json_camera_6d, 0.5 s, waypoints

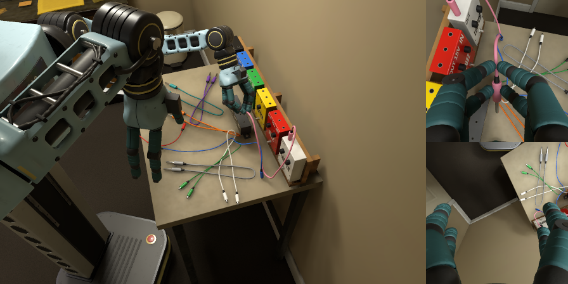R -97 2 570, 4 62 78, 23 -77 60, 112, tips 19 -66 131, 19 66 131, -19 66 131, -19 -66 131. L 92 -104 981, 33 91 27, -89 39 -25, 0, tips 18 7 133, 19 -9 133, -19 -12 131, -19 12 131. Base. Camera 888, -4 -62 -78
{"right": {"position": [-0.097, 0.002, 0.570], "rotation": [-0.973, -0.156, 0.171, 0.229, -0.766, 0.601], "gripper": 0.112, "thumb": [0.019, -0.066, 0.131], "index": [0.019, 0.066, 0.131], "middle": [-0.019, 0.066, 0.131], "ring": [-0.019, -0.066, 0.131]}, "left": {"position": [0.092, -0.104, 0.981], "rotation": [0.330, 0.161, -0.930, -0.886, 0.393, -0.247], "gripper": 0.000, "thumb": [0.018, 0.007, 0.133], "index": [0.019, -0.009, 0.133], "middle": [-0.019, -0.012, 0.131], "ring": [-0.019, 0.012, 0.131]}, "base": [0.000, 0.000, 0.000]}

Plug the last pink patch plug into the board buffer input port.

{"right": {"position": [-0.097, 0.002, 0.570], "rotation": [-0.973, -0.155, 0.172, 0.229, -0.766, 0.601], "gripper": 0.112, "thumb": [0.019, -0.066, 0.131], "index": [0.019, 0.066, 0.131], "middle": [-0.019, 0.066, 0.131], "ring": [-0.019, -0.066, 0.131]}, "left": {"position": [0.104, -0.143, 0.974], "rotation": [0.472, -0.201, -0.858, -0.582, 0.660, -0.475], "gripper": 0.000, "thumb": [0.018, -0.012, 0.123], "index": [0.019, 0.018, 0.118], "middle": [-0.019, 0.010, 0.120], "ring": [-0.019, -0.010, 0.120]}, "base": [0.000, 0.000, 0.000]}
